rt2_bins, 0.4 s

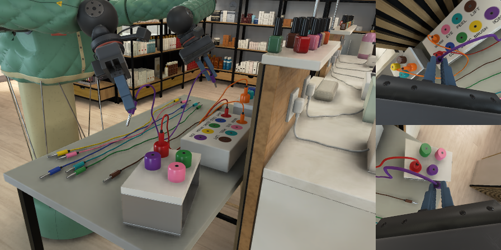R 969 -325 224, 58 -9 -81, 59 -64 49, 12. L 902 80 215, 57 15 -81, -53 -68 -50, 12. Camera 1424 -697 425, -57 72 -39, 77 63 4

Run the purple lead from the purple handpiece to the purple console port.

0 159 127 152 208 136 148 255 171 45 129 47 129 150 255
